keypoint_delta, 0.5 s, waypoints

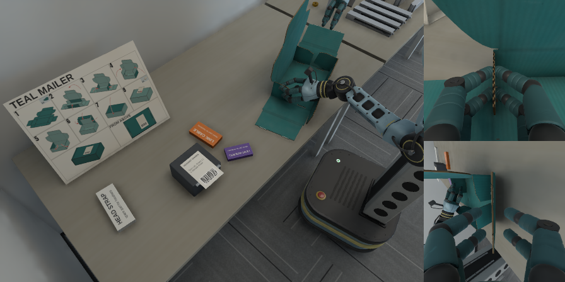R 485 747 1140, -45 63 -63, 31 77 56, 30, tips 19 -25 130, 19 21 129, -19 22 129, -19 -21 129. L 266 815 814, -78 46 44, 50 3 86, 0, tips 19 6 130, 19 -7 130, -19 -6 130, -19 6 130. Base. Camera 1619, -1 81 58, 100 1 0

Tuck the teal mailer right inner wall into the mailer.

R481532471492479488504513508t500491501i500511502m500511502r500487502 L500503501500500500500499501t500478486i500533476m500532478r500467475 B500500499
